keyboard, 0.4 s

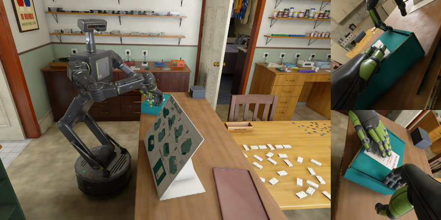R -60 565 1216, -4 100 -9, 44 10 89, 46, tips 15 16 124, 20 77 125, 4 76 125, -13 78 121, -28 80 109. L -120 624 1385, 22 97 -14, -81 26 52, 30, tips 55 -104 74, 26 -143 96, 5 -155 100, -18 -145 97, -40 -122 85. Base. Camera 1538, 1 44 90, 100 -3 0

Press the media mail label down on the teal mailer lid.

R> z8 index 1 1 0 middle 0 1 0 L> a33 f1 w14 x15 middle 0 0 1 ring -1 1 0
